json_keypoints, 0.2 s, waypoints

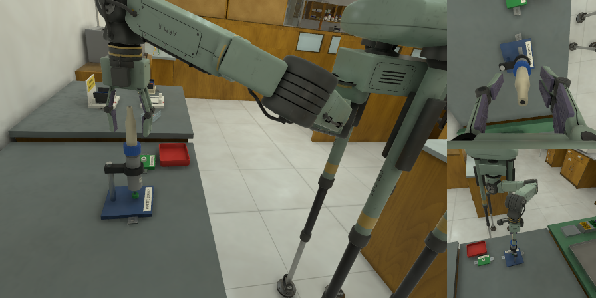R 751 148 224, 0 0 -100, -100 -3 0, 64. Base. Camera 556 690 467, -4 -89 -46, -99 -1 11
{"arm": {"points": [750.8, 148.0, 344.3, 792.6, 149.6, 224.2, 708.8, 146.9, 224.3]}, "base": [0.0, 0.0, 0.000]}

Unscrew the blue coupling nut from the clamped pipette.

{"arm": {"points": [750.5, 148.6, 331.5, 783.3, 146.6, 211.5, 717.6, 151.1, 211.6]}, "base": [-0.2, 0.0, 0.000]}
